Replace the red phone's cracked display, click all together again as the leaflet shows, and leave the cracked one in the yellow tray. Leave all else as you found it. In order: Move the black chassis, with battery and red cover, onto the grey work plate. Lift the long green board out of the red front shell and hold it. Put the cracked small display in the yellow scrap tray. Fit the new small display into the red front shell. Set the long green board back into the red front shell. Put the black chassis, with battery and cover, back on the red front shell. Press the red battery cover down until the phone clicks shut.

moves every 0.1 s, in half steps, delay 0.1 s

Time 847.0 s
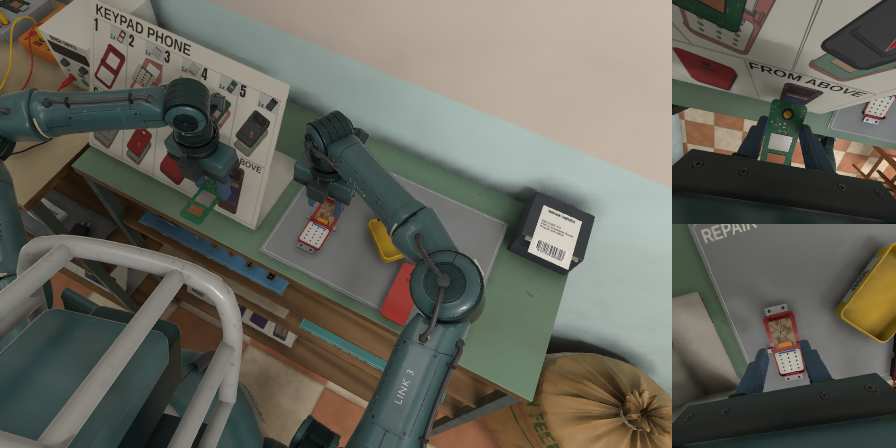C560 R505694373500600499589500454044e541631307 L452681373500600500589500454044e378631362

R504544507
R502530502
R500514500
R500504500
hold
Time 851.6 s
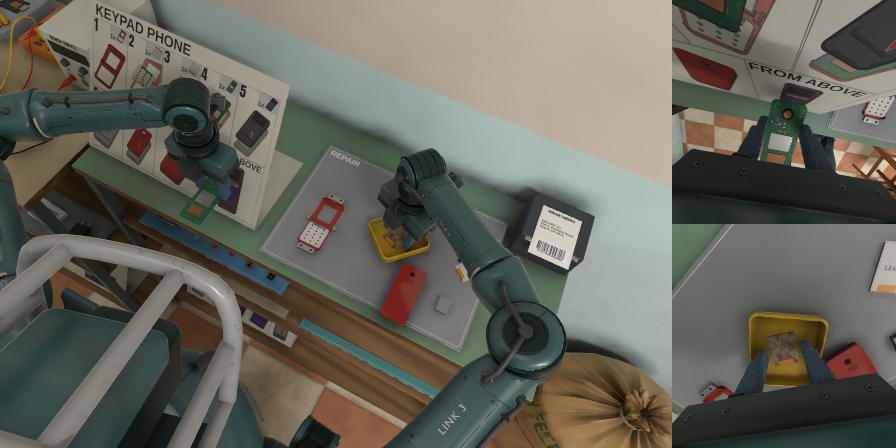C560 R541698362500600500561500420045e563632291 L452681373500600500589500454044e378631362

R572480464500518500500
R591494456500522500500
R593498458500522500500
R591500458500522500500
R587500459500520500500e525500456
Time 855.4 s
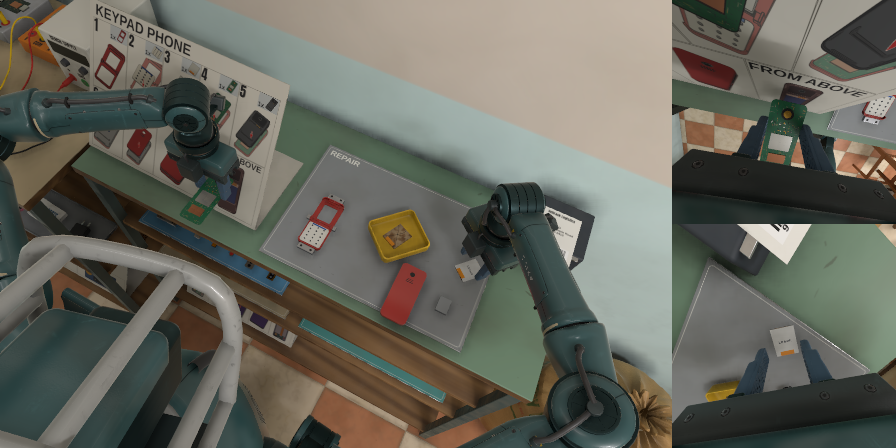C560 R575697345500600500535500406045e577633271 L452681373500600500589500454044e378631362

hold
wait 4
R498518500
R498534500
R500534500
R500522502
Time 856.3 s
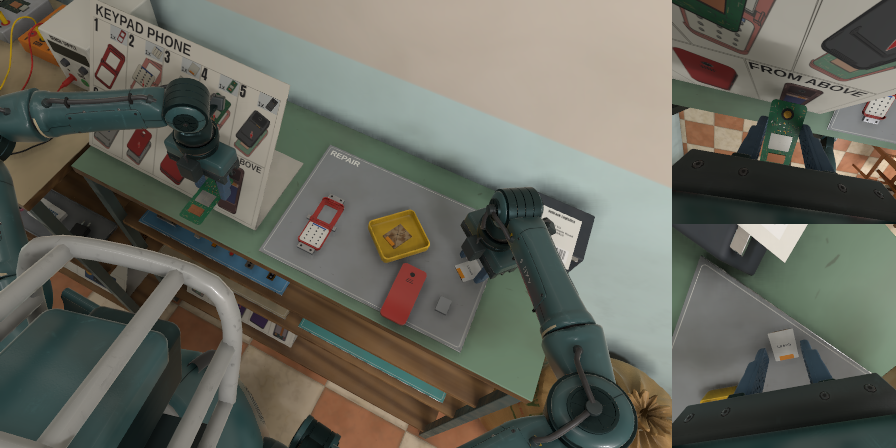C560 R575702345500600500535500406045e577635271 L452681373500600500589500454044e378631362

R500512500
hold
R500500500502500500484
hold
hold
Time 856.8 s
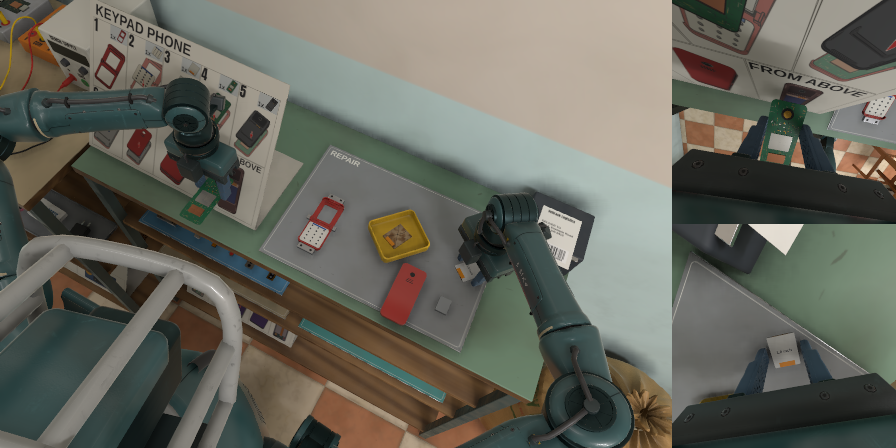C560 R575704345500600500535500406043e577636271 L452681373500600500589500454044e378631362

hold
hold
R500494500500500500493
R498482500500500500504
R491462504500498500500
R477450509500494500500
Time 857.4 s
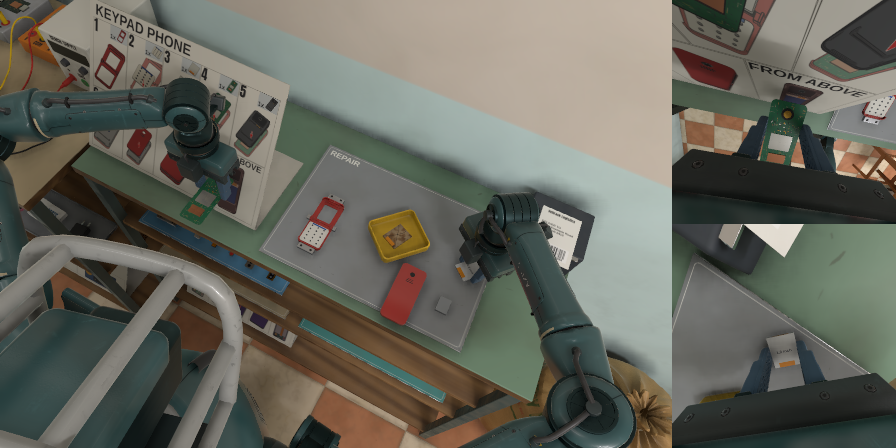C560 R575702345500600500535500406035e577635271 L452681373500600500589500454044e378632362

R447464520498484500500
R416488530498474500500e476486540
R404500537500472500500e470488549
R404500537500472500500e467490548
R403500535500470500500
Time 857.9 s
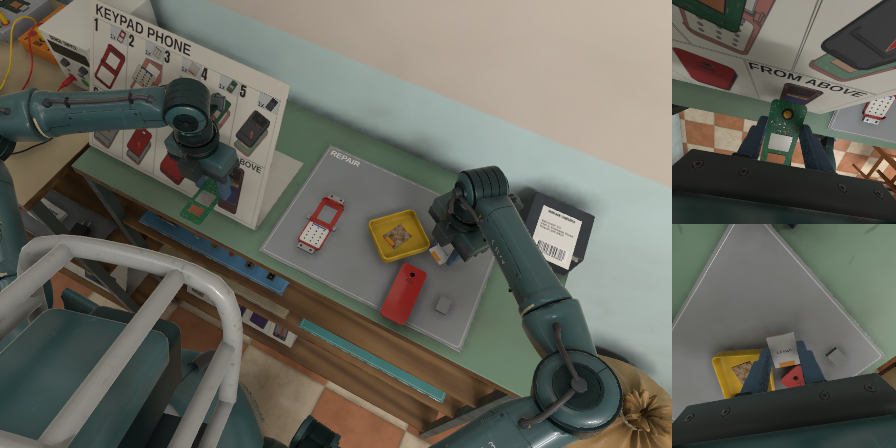C560 R558695351500600500551500414035e572631278 L452681373500600500589500454044e378632362

R402502537500470500500
R402502537500472502500
R403500535500472502500
R405500535500470500500
R404500537500470500500e439498552
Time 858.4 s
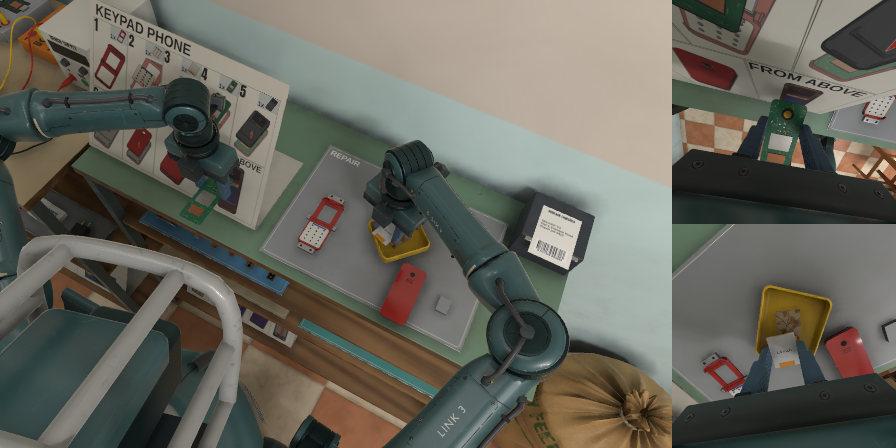C560 R529695362500600500574500433035e558631296 L452681373500600500589500454044e378631362

R406500537500472500500
R411500533502474500500
R428502526502478500500
R449500519500484500500
R473500510500492502500
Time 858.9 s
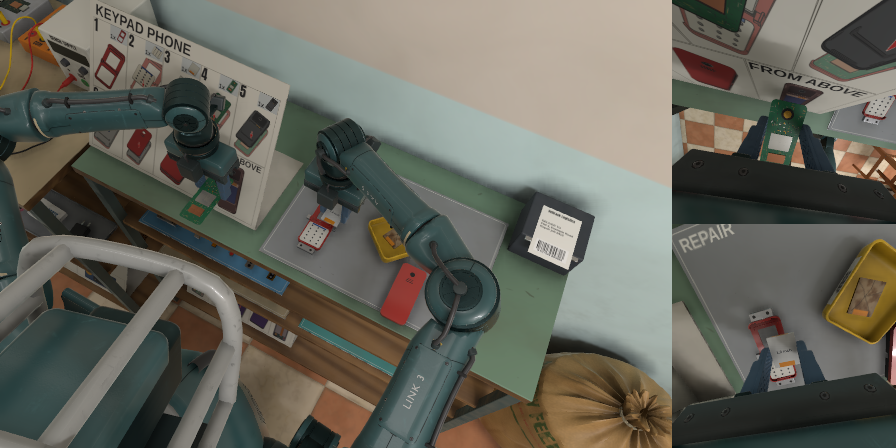C560 R508695370500600500587500451035e544632306 L452681373500600500589500454044e378632362

R491500504
hold
hold
hold
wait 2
R506516509
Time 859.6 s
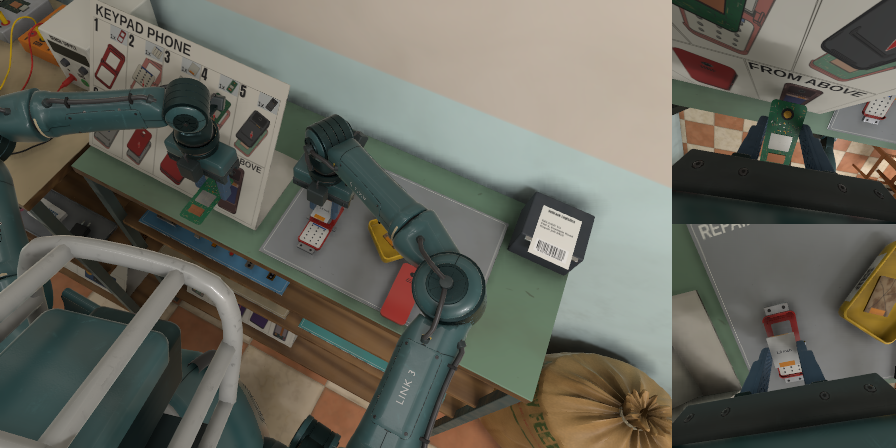C560 R504695371500600500589500455035e542633307 L452681373500600500589500454044e378632361

R512532518500498500500
R510536516
R504528507
R500518500
R500512500
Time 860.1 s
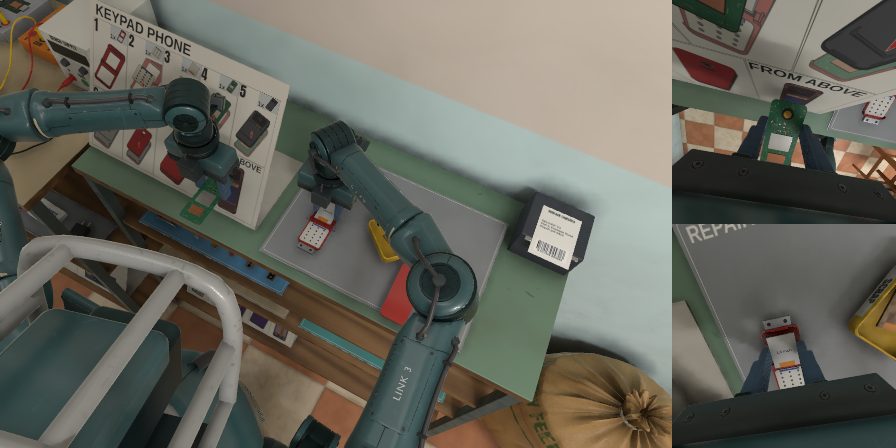C560 R506702374499600500589500455035e541637309 L452681373500600500589500454044e378632362

hold
hold
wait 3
R500502500500500498510
R500502500500500498509
R500502500500500500500
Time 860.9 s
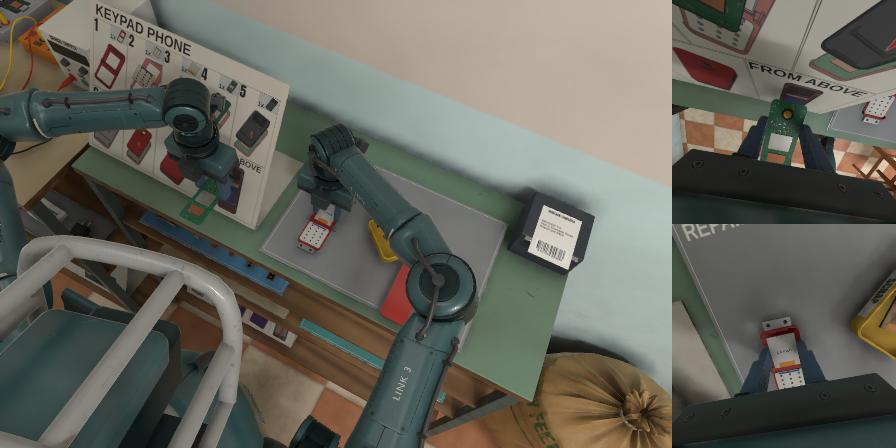C560 R506703374500600500589500455040e541638309 L452681373500600500589500454044e378632362

hold
R500488500 L513500493
R500464498 L533500483
R513450483 L557500471
R532452458 L578500461
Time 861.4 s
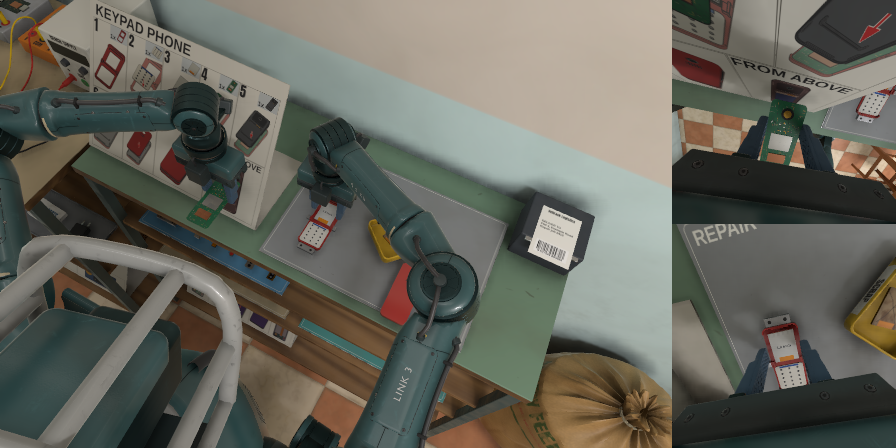C560 R506698374500600500589500455044e541636308 L457681370500600500589500454044e381631362

R551466440500500500518e563464450 L588500455e585478513
R559486430e571472440 L590500454e590478507
R559498424 L592504464e591486503
R561500423 L594514480e592496501
R563500423 L589524504
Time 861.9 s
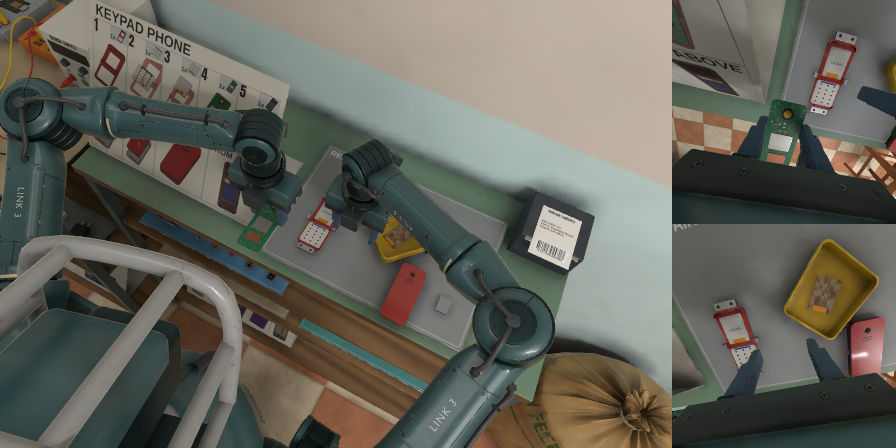C560 R522692354500600501590500455062e561628291 L484682360499600500589500454044e409626365

R561502423 L580534532
R560502426 L571544552
R558500428 L566546560
R552500436 L554548552
R541500450e523500446 L534552534
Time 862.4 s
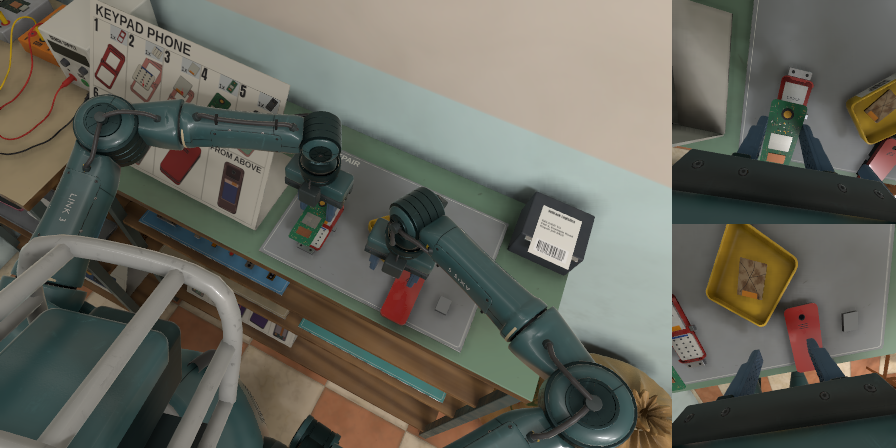C560 R536692335500600501590501455062e574629274 L502692370500600499589500454044e426633365

R524500470 L514546517
R510500488 L502532508
L499518504
R500500500 L498512500e500498500
L500508500
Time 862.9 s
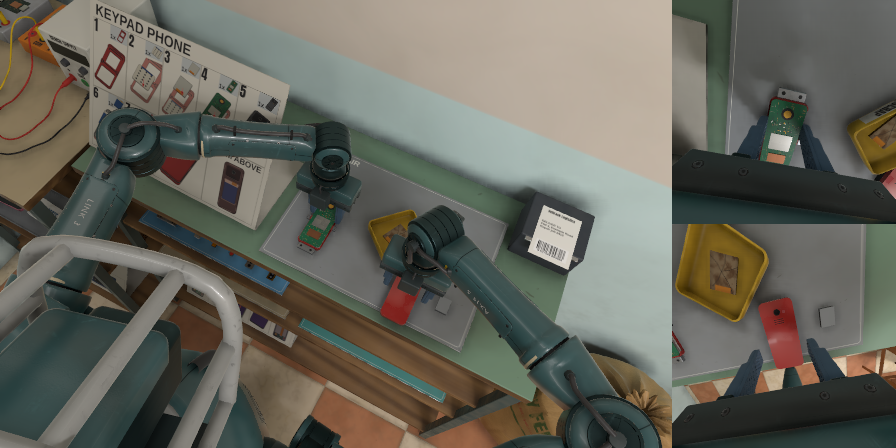C560 R541692330500600501590500456062e578629265 L505701373500600500589500454044e431639365

L500504500
hold
hold
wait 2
R507514515
R515528530
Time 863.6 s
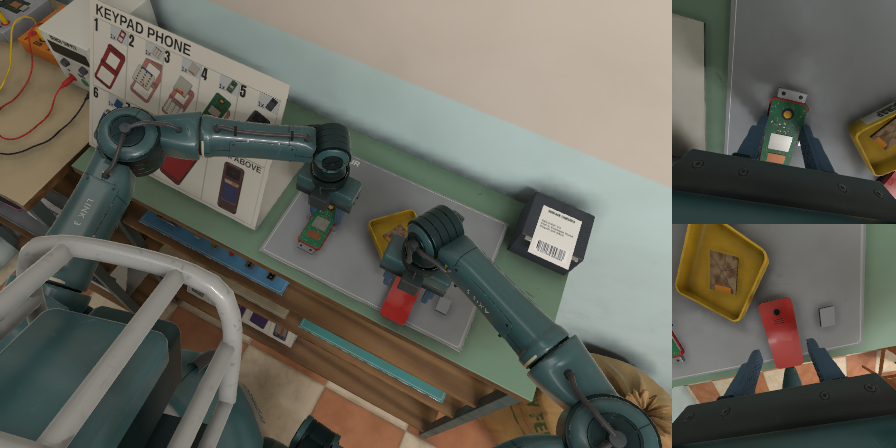C560 R541693331500600501589500455062e577630266 L505702373500600500589500454044e431638365

R515538530
R511540522
R506534511500500500500
R501522504
R500512500
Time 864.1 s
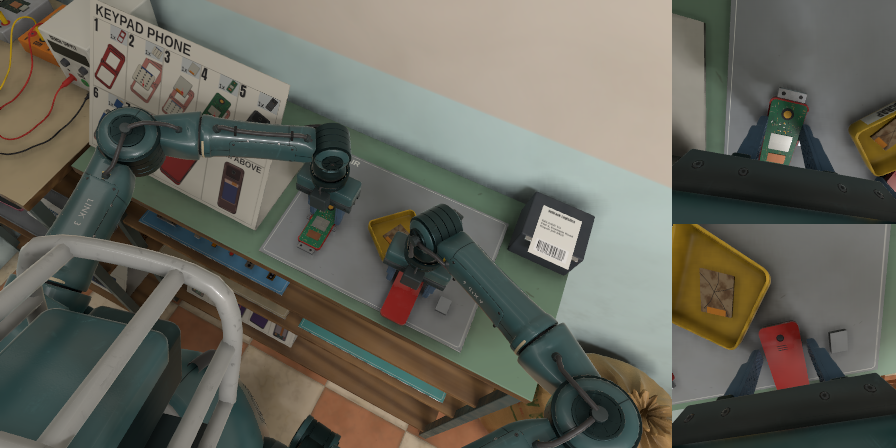C560 R544702336500600500589500455062e577633270 L505702373500600500589500454044e431638365

hold
hold
R500500500500500500478 L500502500500502500514
hold
hold
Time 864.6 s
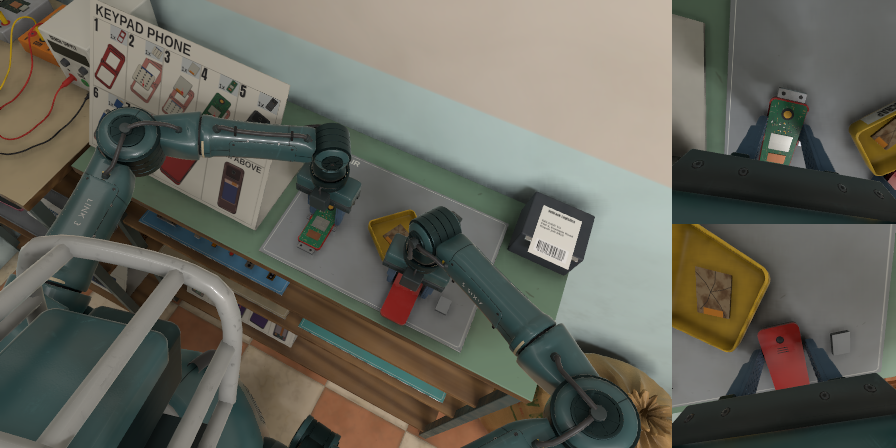C560 R544703336500600500589500455050e577634270 L505702373500600499589500454055e431638365

hold
R500498500 L500494500
R500492500 L498472498
R498482502 L490448492
R488472513 L467440470
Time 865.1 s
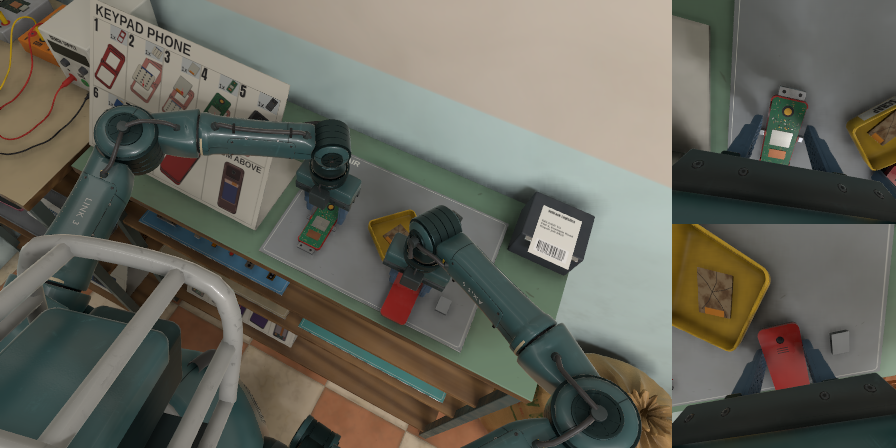C560 R544702336500600500589500455049e577634270 L505698373500600500589500454058e430637365

R471468527 L444442449
R450478545 L430448441e431456501
R436494563e452488574 L425452445500498500500
R427500569e443492580 L415464467
R425500571e441498576 L405474494
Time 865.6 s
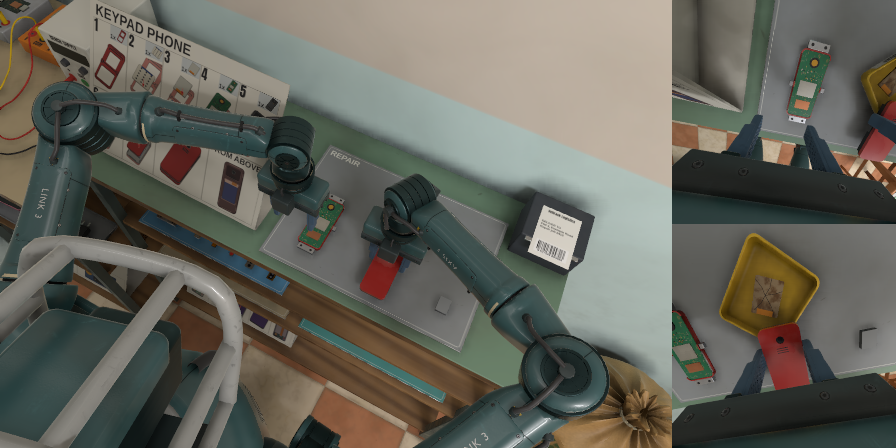C560 R532697347500600500589500455049e570631281 L488684360501600501589500454058e415627365

R425500571 L400486521
R427500569 L402496541
R429502568 L404502549
R434500565 L410502546
R447500550 L428500536
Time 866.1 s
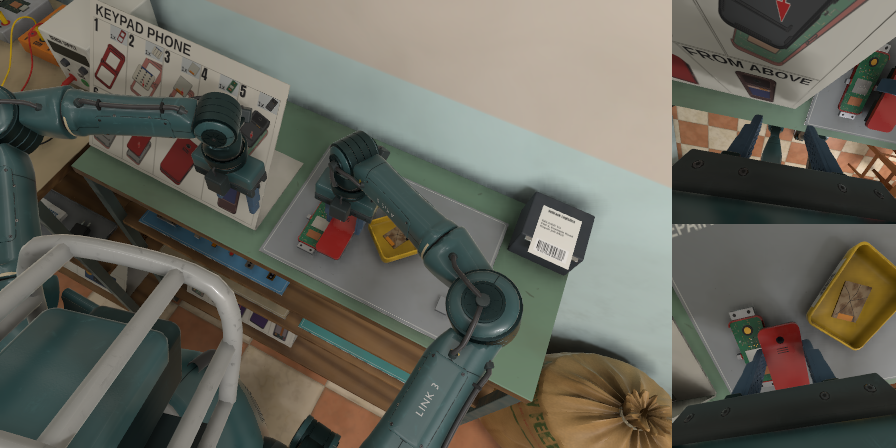C560 R512697366500600499589500455049e552632301 L462681368501600500589499454058e388629364

R462500535 L448500525500498502500
R479500519 L472500514
hold
hold
hold
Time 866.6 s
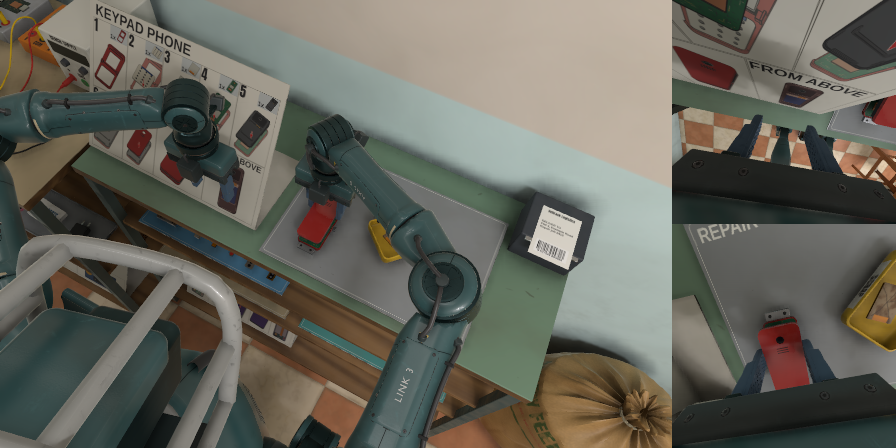C560 R505697373500600500589500455049e541635308 L452681373500600500589500455058e378632362

hold
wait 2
R500514502
R501526504
R500524502
R500514500
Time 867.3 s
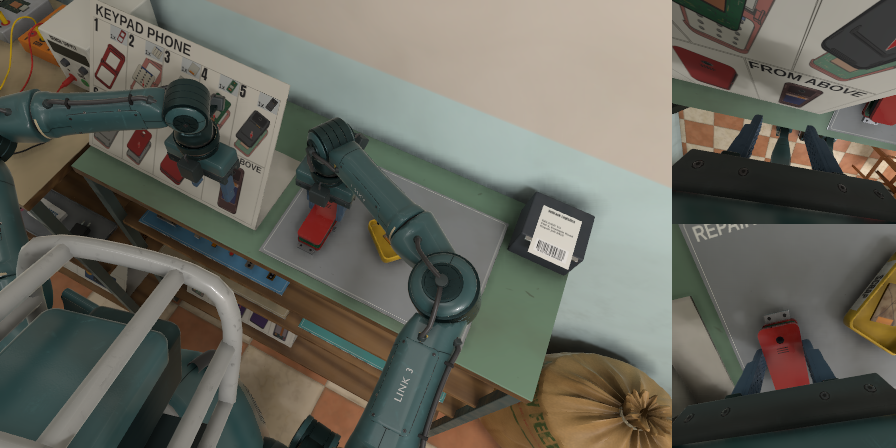C560 R506700373500600500589500455049e541636308 L452681373500600500589500455058e378632362

R500508500
R500508500
hold
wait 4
R502508498
hold
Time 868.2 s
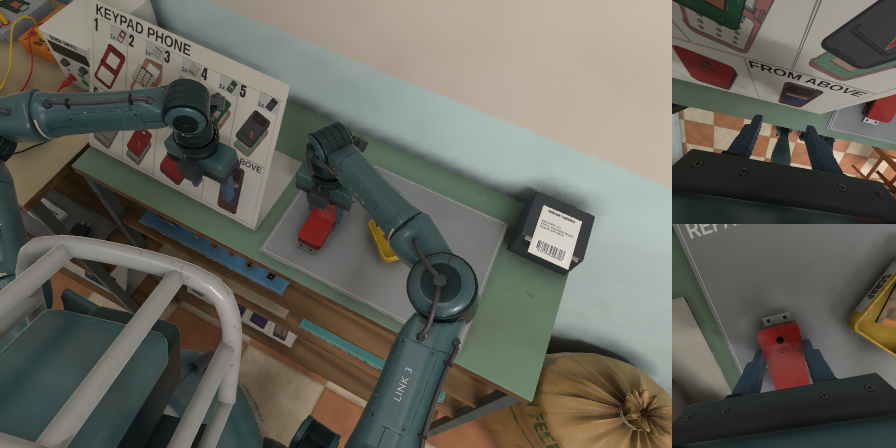C560 R505701373500600500589500455049e541637309 L452681373500600500589500455058e378632362

hold
hold
hold
R498502500
hold
R500502500
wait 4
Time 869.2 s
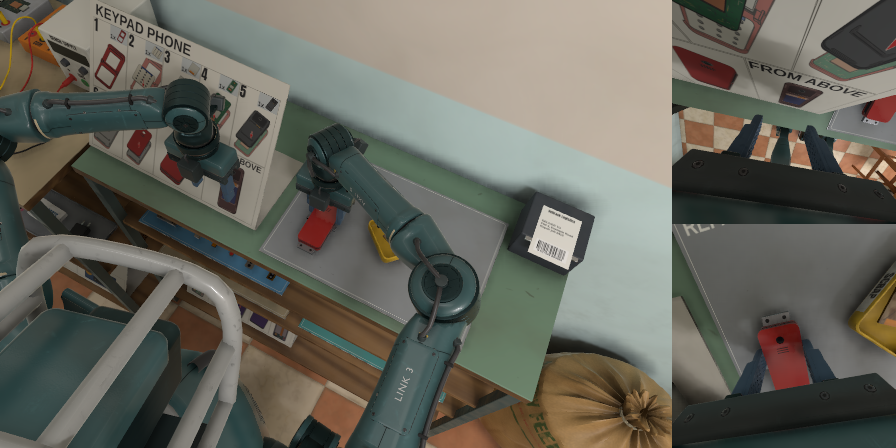C560 R506702373500600500589500455049e542637309 L452681373500600500589500455058e378632362

hold
R500502500500500500510
R500502500500500500507
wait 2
R500490498
R499472496
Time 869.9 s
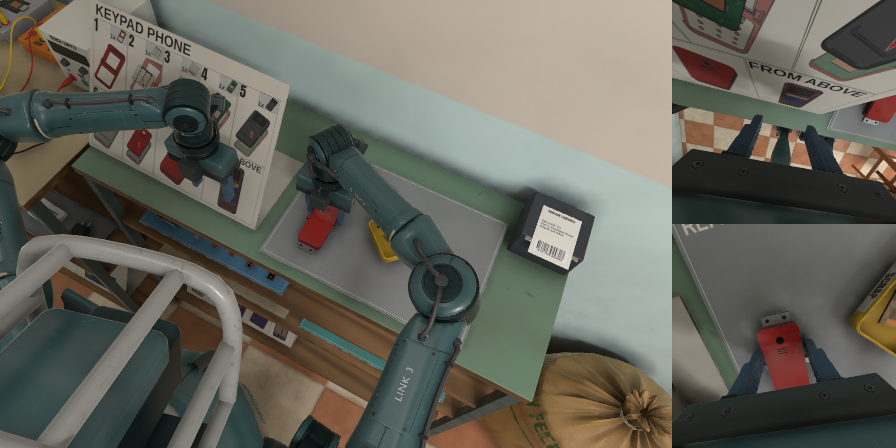C560 R506702373500600500589500455056e542637309 L452681373500600500589500455058e378632362

R493470487500500500466
R487486476e508478488
R489500478
R494502489
R500500498
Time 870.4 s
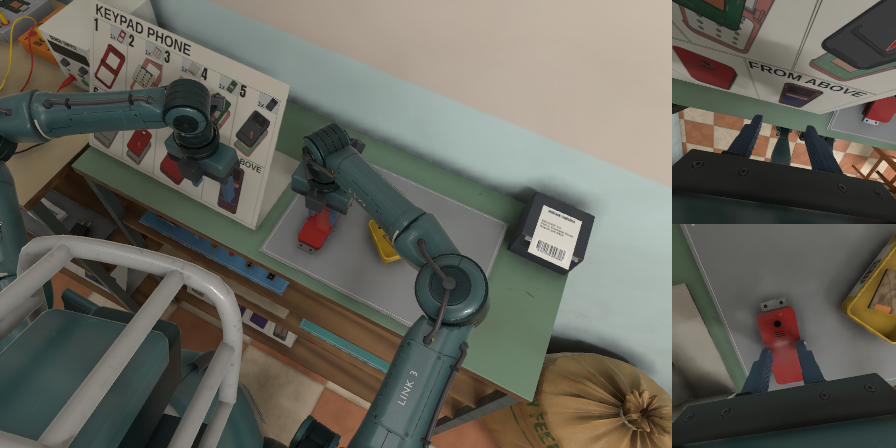C560 R504698369500600500589500455030e543633307 L452681373500600500589500455058e378632362

hold
R500500500
hold
R500504500
R500512500500500500497
R500516500
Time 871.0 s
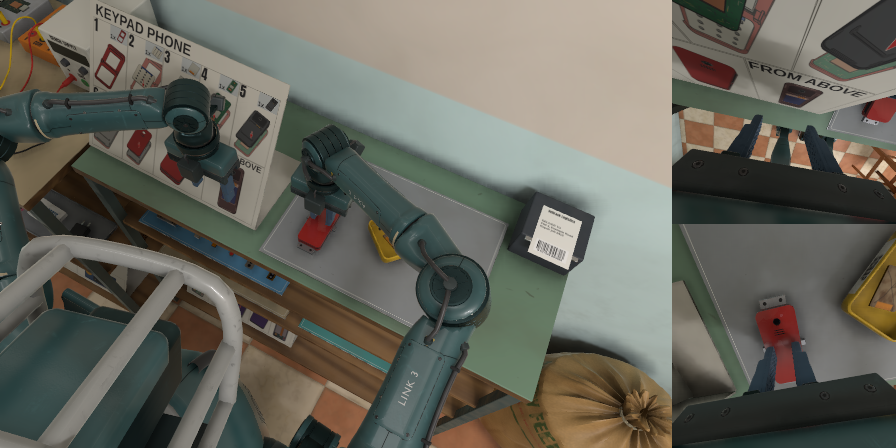C560 R503698369500600500589500455022e543633307 L452681373500600500589500455058e378632362

R500518500
R500522500
R500530500
R500538500
R500544500
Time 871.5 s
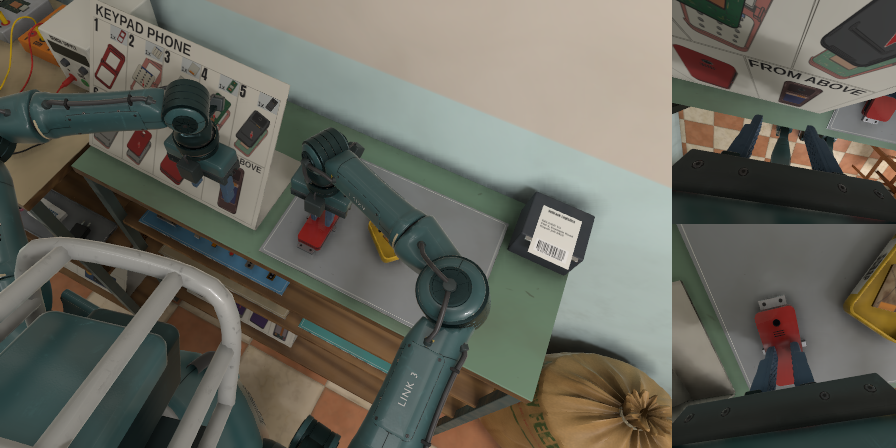C560 R503699369500600501589500455020e543634307 L452681372500600501589500455058e378632362

R500546500
hold
R500534500
R500510500
R500480498
R500442498
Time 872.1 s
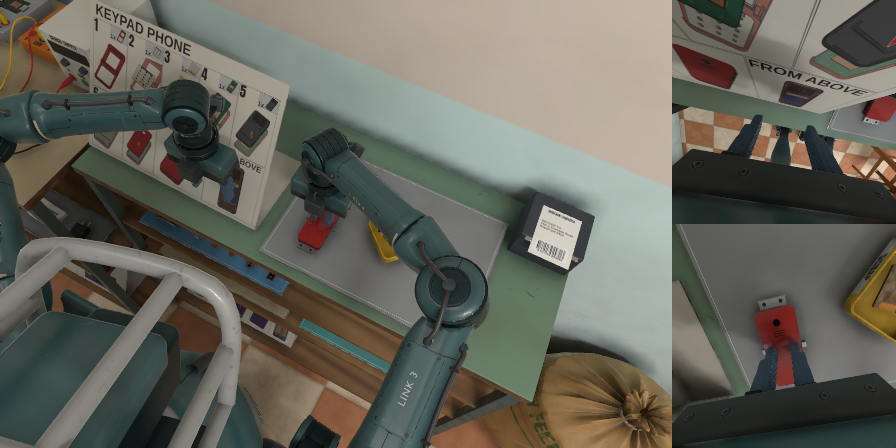C560 R503700369500600500589500455020e543634307 L452681373500600500589500455058e378632362

R500426500502500500540
R500442500502500500540
R498468500500500500540
R500486500500502500537
hold
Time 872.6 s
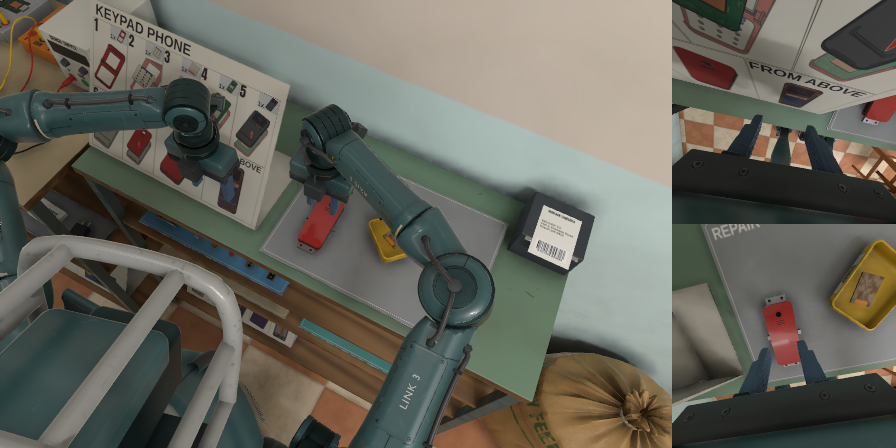C560 R503686369500600500589500455042e542628305 L452681373500600500589500455058e378632362

R500500500500500500500
hold
hold
hold
hold
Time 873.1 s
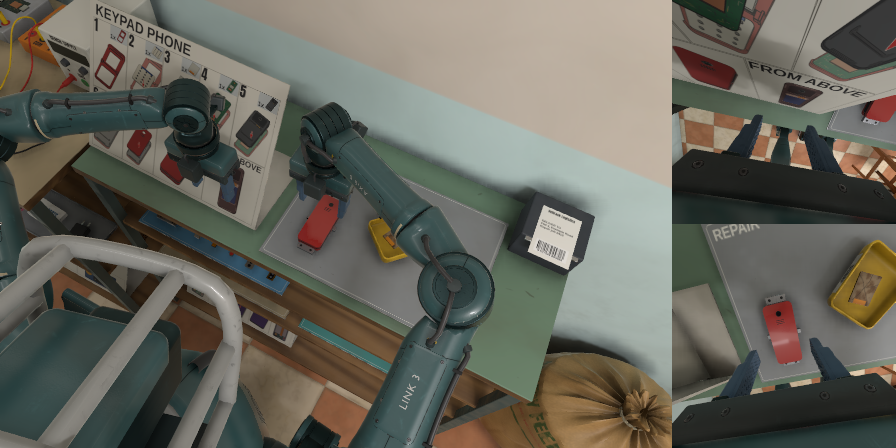C560 R503686369500600500589500455070e542628305 L452681373500600500589500455058e378632362

hold
hold
hold
hold
hold
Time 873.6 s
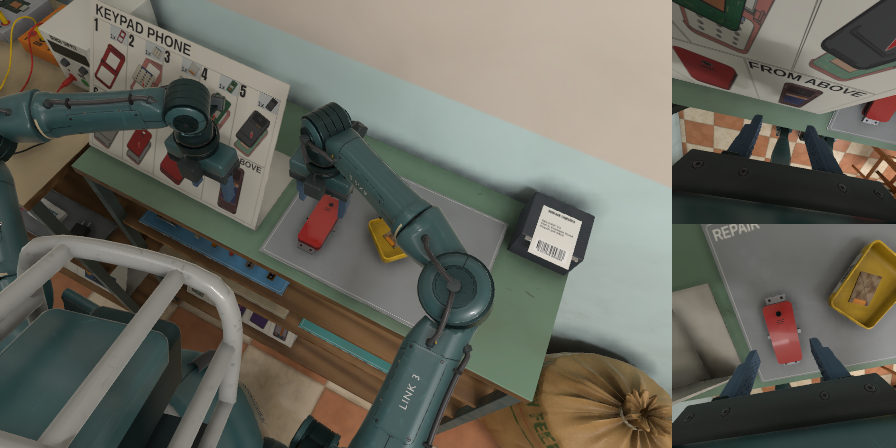C560 R503686369500600500589500455070e542628305 L452681373500600500589500455058e378632362

done
